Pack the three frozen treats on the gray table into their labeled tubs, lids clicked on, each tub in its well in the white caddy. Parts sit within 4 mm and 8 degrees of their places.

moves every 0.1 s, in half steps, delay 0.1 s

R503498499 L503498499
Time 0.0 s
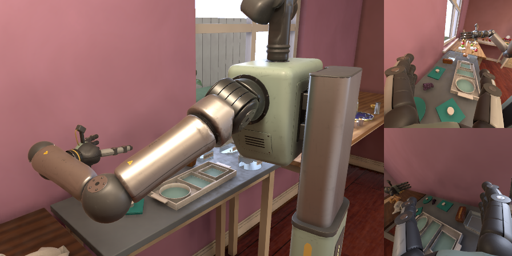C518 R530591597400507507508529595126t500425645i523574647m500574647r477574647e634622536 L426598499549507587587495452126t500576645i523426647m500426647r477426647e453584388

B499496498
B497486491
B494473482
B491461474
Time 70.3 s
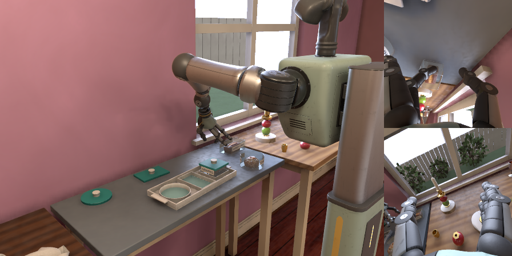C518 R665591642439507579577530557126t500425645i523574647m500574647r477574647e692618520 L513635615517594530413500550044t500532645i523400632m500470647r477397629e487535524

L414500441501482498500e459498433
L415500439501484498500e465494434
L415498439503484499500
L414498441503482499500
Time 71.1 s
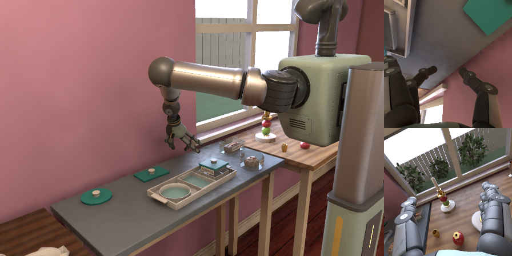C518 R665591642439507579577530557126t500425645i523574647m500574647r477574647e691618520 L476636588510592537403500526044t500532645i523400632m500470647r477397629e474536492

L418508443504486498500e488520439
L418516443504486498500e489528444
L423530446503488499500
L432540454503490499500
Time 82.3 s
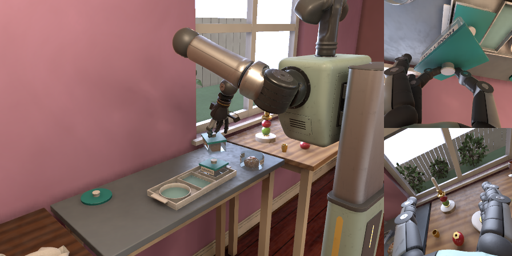C518 R665591642439507579577530557126t500425645i523574647m500574647r477574647e692618520 L518616580472594520446501416022t500521644i523423645m500481645r477422645e493512521

L458498423502464504500e490472463
L458498423502464504500e483486462
L457498417502464504500e477496458
L457498417502466504500e476500455
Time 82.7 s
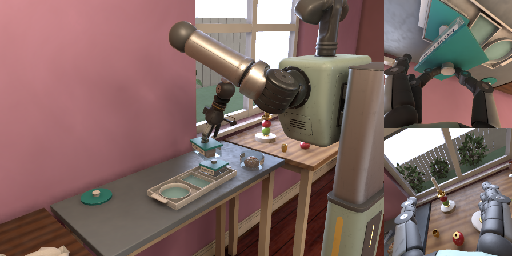C518 R665591642439507579577530557126t500425645i523574647m500574647r477574647e691618520 L508615563465593513471502404022t500521644i523423645m500481645r477422645e490509512

L458502423502470504500e484494457
L464512432502472504500e494484471
L475542449504474505500e499508506
L486572468504476505500e496540537
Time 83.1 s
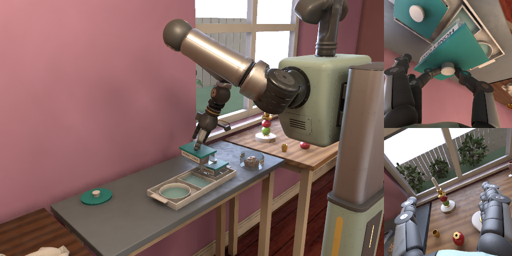C518 R665591642439507579577530557126t500425645i523574647m500574647r477574647e691618520 L500620548460591507493505400022t500521644i523423645m500481645r477422645e487508507

L493566484502484504500e497546540
L498542496e498532527
L501520498500498500500e499516513
L503508495e501506505
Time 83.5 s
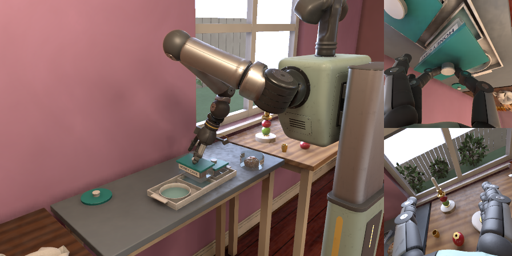C518 R665591643439507579577530557126t500425645i523574647m500574647r477574647e691618520 L499631546458591504500505400022t500521644i523423645m500481645r477422645e487516513

hold
L501498498
hold
hold
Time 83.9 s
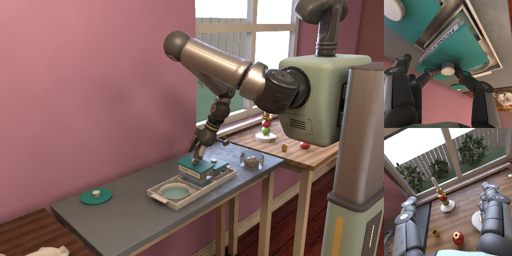C518 R665591642439507579577530557126t500425645i523574647m500574647r477574647e692618520 L499632546458591504500505400022t500521644i523423645m500481645r477422645e487516513

hold
hold
L502502497504498500500
L503508495505498499500
L505512489504498498500
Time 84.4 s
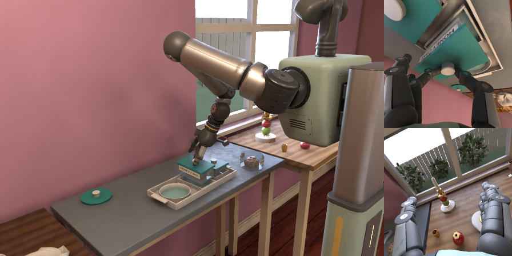C518 R665591642439507579577530557126t500425645i523574647m500574647r477574647e692618520 L500633546458591506501507400022t500521644i523423645m500481645r477422645e486517513

L503512483
L500514484500500500500
L502514489497500501500
L502514501492500502500
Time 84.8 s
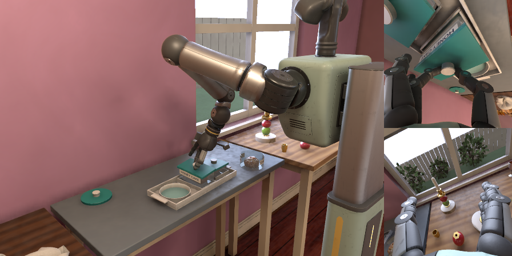C518 R665591642439507579577530557126t500425645i523574647m500574647r477574647e692618520 L500636543458591506502507400023t500521644i523423645m500481645r477422645e485520513

L502516508486500503500
L504516512486500503500
L504512512489500503500
L502506508493502500500
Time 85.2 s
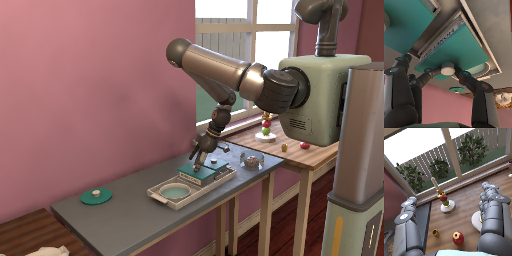C518 R665591642439507579577530557126t500425645i523574647m500574647r477574647e692618520 L500639546456590497502498400022t500521644i523422645m500481645r477422645e489523521

hold
Lt500482493m500526488
L500504500497500501500
hold
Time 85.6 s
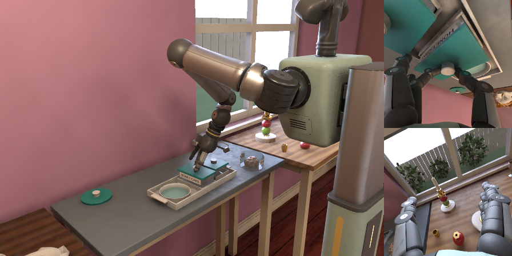C518 R665591642439507579577530557126t500425645i523574647m500574647r477574647e691618520 L500639546457590498502498400022t500521644i523423646m500481645r477422645e489523521

hold
hold
Lt500491497m500514495
L501502498t500501500m500501500
L501500498m500499500
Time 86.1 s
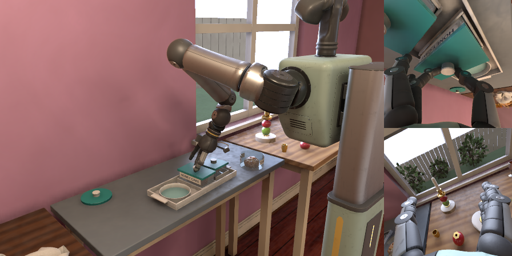C518 R665591642439507579577530557126t500425645i523574647m500574647r477574647e692618520 L500639546457590498502498400024t500522645i523423646m500480646r477422645e489523521

L501498498
L501498498t500501500
L501494498m500500499
L495486497t500505500i500498499m500496500r500498499
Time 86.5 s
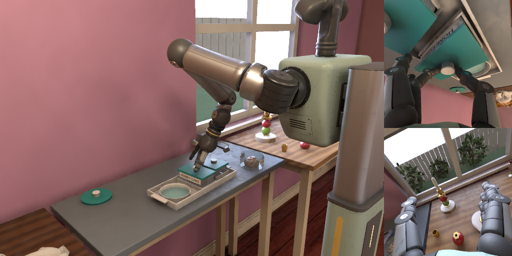C518 R665591642439507579577530557126t500425645i523574647m500574647r477574647e692618520 L500639546457590497501497400028t500524645i523423646m500478646r477422645e489522521

L483478494t500509500i500487493m500492500r500487493
L451476484500504500500t500507500i500483491r500484491
L419478476500506500500i500486492r500485491e460478412
L402484473501508498500i500487491r500488491
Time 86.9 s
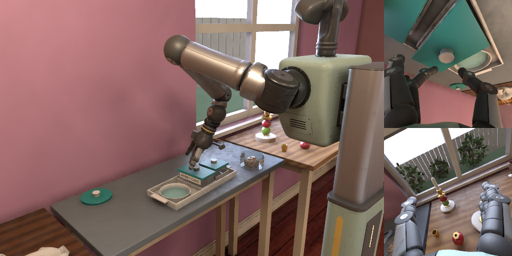C518 R665591643439507579577530557126t500425645i523574647m500574647r477574647e692618520 L490634544457590497499497400042t500531645i523407637m500471646r477408638e484518510

L399490474501510498500i500495496r500490492e453516385
L398494475503510499500i500494495e454542376
L399496474502512501500i500496496m500500501e463550379
L401498475502512501500i500495496r500498498e475554384
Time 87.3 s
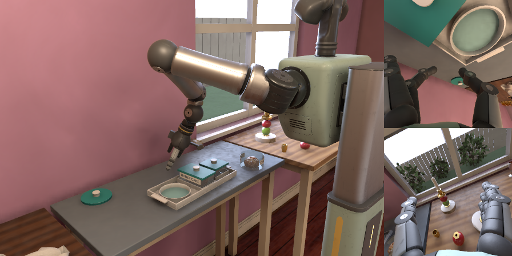C518 R665591642439507579577530557126t500425645i523574647m500574647r477574647e692618520 L468633538458591502491498400043t500531645i523401633m500470646r477399630e475525483

L402498476502512501500e485560395
L401498475502514501500e494554405
L399496474502514501500e502544417
L399498474502512501500e505544430
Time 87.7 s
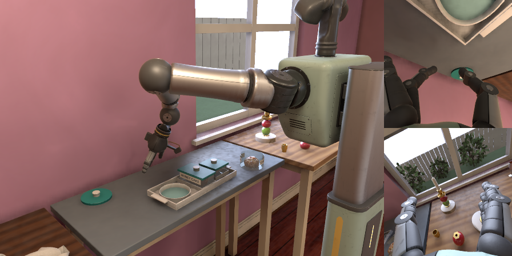C518 R665591642439507579577530557126t500425645i523574647m500574647r477574647e692618520 L446633532459591506482499402043t500531645i523397629m500470647r477398629e473536462

L401498475502512501500e506532448
L401502475502514501500e506512466
L402506476502514501500
L402514476501512503500
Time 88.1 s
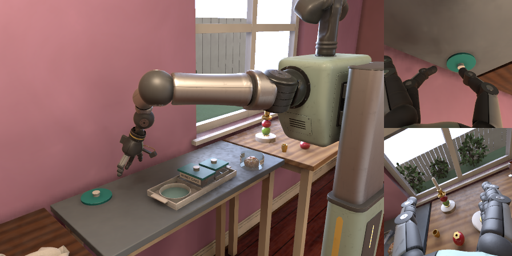C518 R665591642439507579577530557126t500425645i523574647m500574647r477574647e691618520 L423634526460591511473500404043t500531645i523397629m500470647r477398629e474541454

L407522476501510503500
L415540479502510501500
L430552483502508501500e495530520
L458550488502506501500
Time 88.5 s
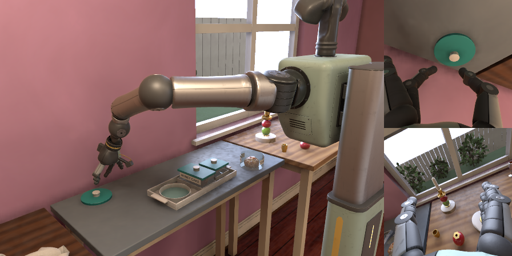C518 R665591642439507579577529557126t500425645i523574647m500574647r477574647e692618520 L404642521460591515466500406043t500531645i523397629m500470647r477398629e473545457

L486536496
L500518500
L503508499
hold
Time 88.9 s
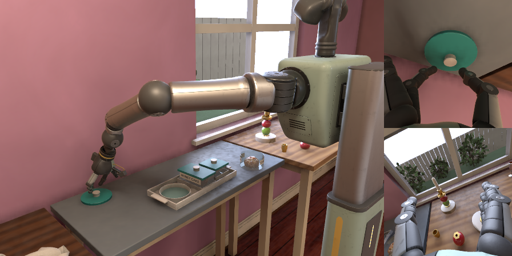C518 R665591642439507579577529557126t500425645i523574647m500574647r477574647e692618520 L402648520460590516465501406043t500531645i523397629m500470647r477398629e473548459

hold
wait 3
L505498503
hold
hold
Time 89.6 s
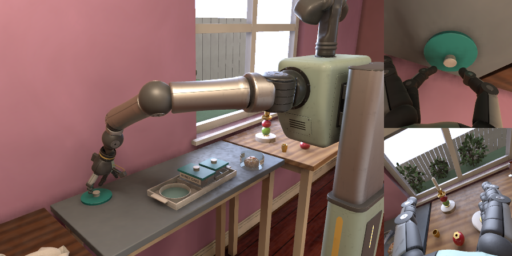C518 R665591642439507579577529557126t500425645i523574647m500574647r477574647e692618520 L402648521460590516465501406043t500531645i523397629m500470647r477398629e473548459

hold
L503508495t500497500m500504500
L504518493t500493500m500508500
L504524493t500490500m500511500
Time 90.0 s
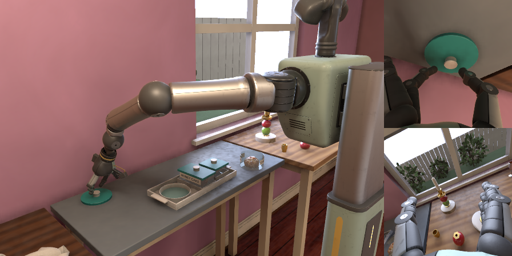C518 R665591642439507579577529557126t500425645i523574647m500574647r477574647e692618520 L402651520460590516465501406038t500529645i523397629m500473647r477398629e473549459

L503524495t500495500m500506500
L502514497t500495500m500505500
Lt500497499m500507498
L503504499t500489496i500503502m500520492r500504503
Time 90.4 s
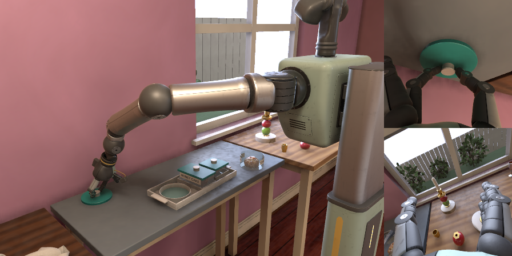C518 R665591642439507579577530557126t500425645i523574647m500574647r477574647e692618520 L402653520460590516465501406027t500524645i523397629m500479647r477398629e473550459

Lt500481492i500506505m500531485r500506505
Lt500480492i500506505m500531484r500506505
Lt500481493i500506505m500530485r500506505
L504502498500502500500i500506505m500531485r500506505
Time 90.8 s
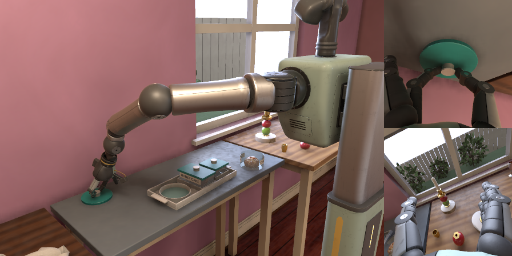C518 R665591642439507579577530557126t500425645i523574647m500574647r477574647e692618520 L402654520460590515465500406023t500522644i523404634m500481646r477404634e473550460

Lt500481493i500507505r500507505
Li500507505r500507504
Lr500507504
L503498499i500505503r500507504
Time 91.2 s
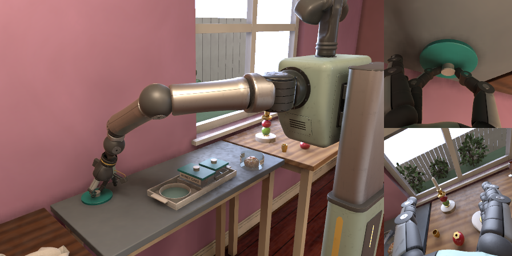C518 R665591642439507579577530557126t500425645i523574647m500574647r477574647e692618520 L402654520460590516464500407023t500522644i523411640m500481646r477412640e473550459

L503488499i500503502m500530485r500507504
L504460500t500484495m500527488r500507504
L512432503500504500500t500490497i500502501m500518493r500507503
L533414511500506500500t500493498i500501500m500513495
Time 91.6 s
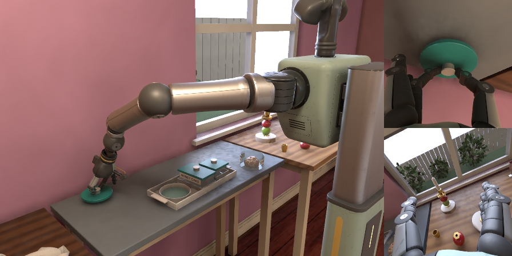C518 R664591642439507579577529557126t500425645i523574647m500574647r477574647e692618520 L403646520460590516463500407023t500522644i523414642m500481646r477420644e474548456

L554412519498508499500t500491498m500514495e508466472
L572426528498510499500i500502501
L587444534498512499500t500489497i500504502m500517494
L598464536498512499500t500487495m500519492r500499500
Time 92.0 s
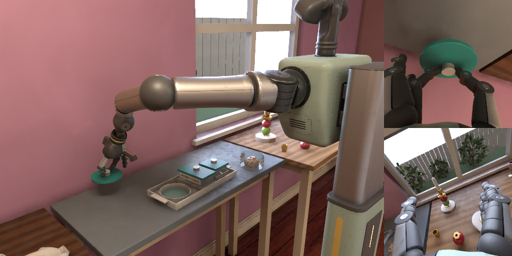C518 R665591642439507579577530557126t500425645i523574647m500574647r477574647e691618520 L418631526462591518456500410024t500523645i523417643m500482646r477423645e475542450

L603476539499512497500t500485495m500521492
L603488539499514497500t500484494i500502501m500523490
L604492540498514499500t500483494i500502501m500525489e496488518
L604498540498514499500t500486495m500521491r500501500e494486525
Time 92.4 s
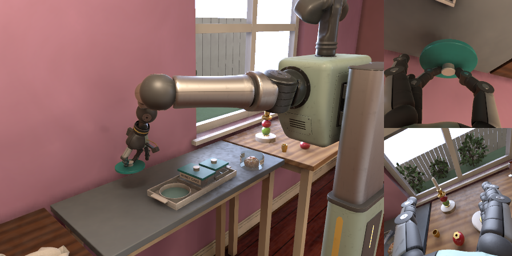C518 R665591642439507579577529557126t500425645i523574647m500574647r477574647e691618520 L440628535465591521447499415023t500522645i523420644m500482646r477422645e475541451

L604498540499514497500t500491497i500502501m500513495e493490531
L604500537499516497500t500493498m500510497e493492535
L604498537501516498500i500501500e493486542
L605498538501516498500m500511497e492488551
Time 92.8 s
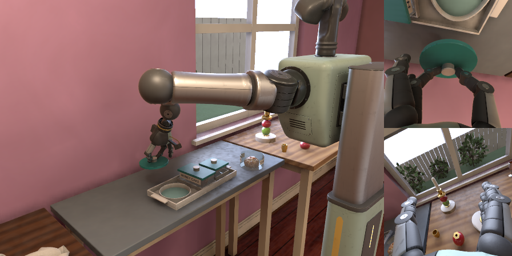C518 R665591642439507579577530557126t500425645i523574647m500574647r477574647e691618520 L463628545468592525438500422024t500523645i523421645m500481646r477423645e474538459

L603498539500516500500e493490566
L603500539500516500500e495488574
L603500539501516498500e499488579
L605498538499516497500
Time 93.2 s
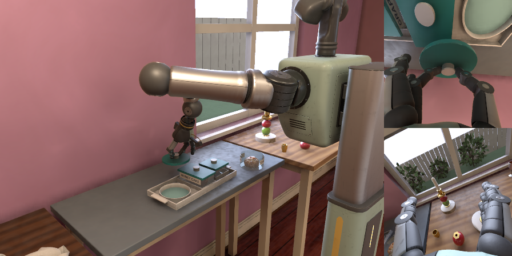C518 R665591642439507579577530557126t500425645i523574647m500574647r477574647e691618520 L485628554472592528429500430024t500523645i523422645m500481646r477423645e472536474

L603498539501516498500
L603498539500516500500
L604500537500516500500e523486608
L602500536501514498500e533480607
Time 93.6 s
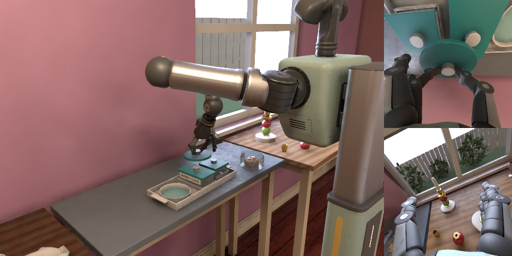C518 R665591642439507579577530557126t500425645i523574647m500574647r477574647e691618520 L508628563475592531421500439024t500523645i523421645m500481646r477423645e475533497

L604498537503514499500e550466615
L602498536502514501500e560468614
L602498536500514500500e567480606
L601500538500514500500e579474602
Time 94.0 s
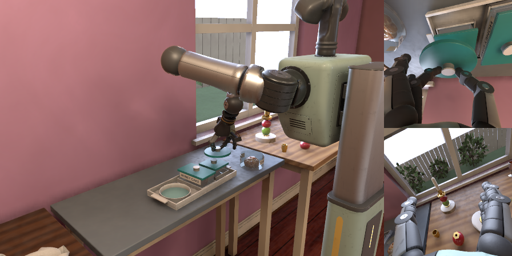C518 R665591642439507579577530557126t500425645i523574647m500574647r477574647e691618520 L530628573478591535415500447024t500523645i523421645m500481646r477423645e488527522

L601500538502514501500e586474594
L602502536503512499500e583492583
L600504535501510498500e586500574
L598510536500510500500e597488568
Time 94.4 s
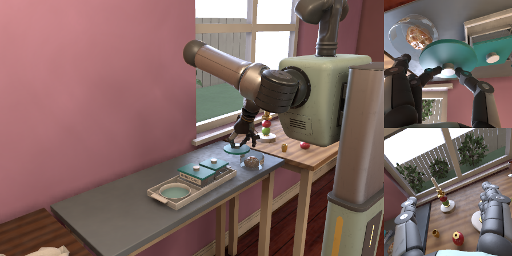C518 R665591642439507579577530557126t500425645i523574647m500574647r477574647e691618520 L553629582481591537411500455024t500523645i523421645m500481646r477423645e507524541

L591514535502510501500e597492559
L564518522i500501500
L533522508501502498500m500510497
L511516502501502498500
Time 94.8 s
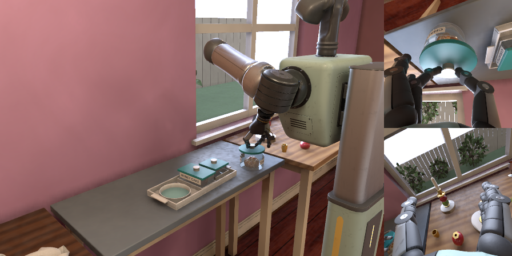C518 R665591643439507579577530557126t500425645i523574647m500574647r477574647e691618520 L567632588482591538409499459024t500523645i523422645m500481646r477423645e521524550

L503506499
hold
hold
hold
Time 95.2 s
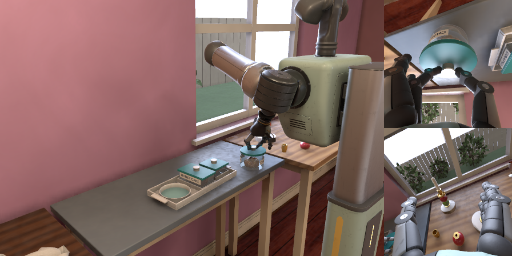C518 R665591642439507579577530557126t500425645i523574647m500574647r477574647e691618520 L568634588483591539409500459024t500523645i523423645m500481646r477423645e522526551

hold
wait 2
L498500496
L496500495
hold
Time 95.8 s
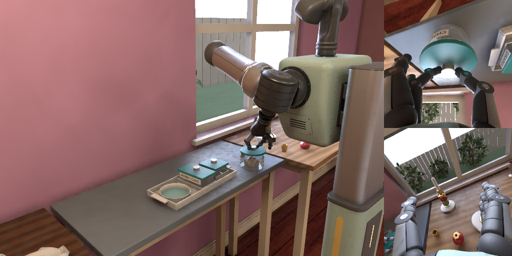C518 R665591642439507579577530557126t500425645i523574647m500574647r477574647e691618520 L567634588483591539409500459024t500523645i523423645m500481646r477423645e522526551

hold
L501508503500500504500
L500518507499498506500
L501520505
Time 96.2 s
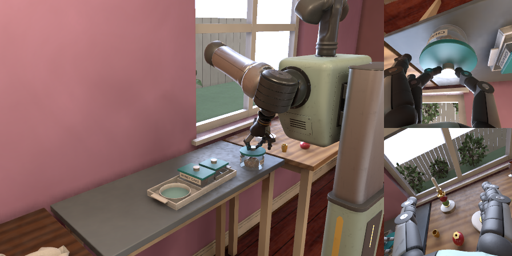C518 R665591642439507579577530557126t500425645i523574647m500574647r477574647e691618520 L567636589481590538409498459024t500523645i523423645m500481646r477423645e524527552

L500516500
L499516497
L499518497
L500522496
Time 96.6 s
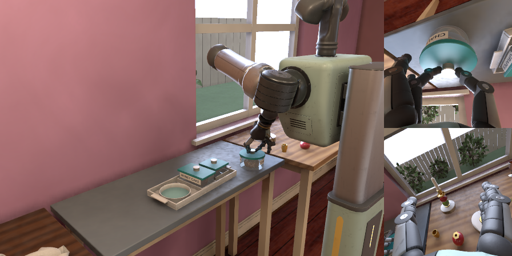C518 R665591642439507579577530557126t500425645i523574647m500574647r477574647e691618520 L567640590480590538409497459024t500523645i523423645m500481646r477423645e525530553

L500528496t500490496m500512496r500499500
L499530497t500488496m500519493
L498532496t500483494i500499500m500524490
Lt500479493m500529487
